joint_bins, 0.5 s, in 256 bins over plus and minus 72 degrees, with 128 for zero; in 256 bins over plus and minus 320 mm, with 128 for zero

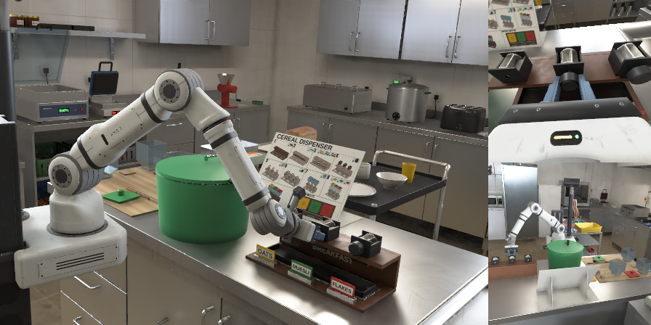R joints 59 46 99 92 57 40, 548 -445 132, 89 15 -43, 16 -99 0, 34. Torso joints 589. Base. Camera -387 -1312 641, 60 76 -25, 79 -61 5

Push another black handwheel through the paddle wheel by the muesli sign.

127 128 128 128 128 128 0 128 128 128 128
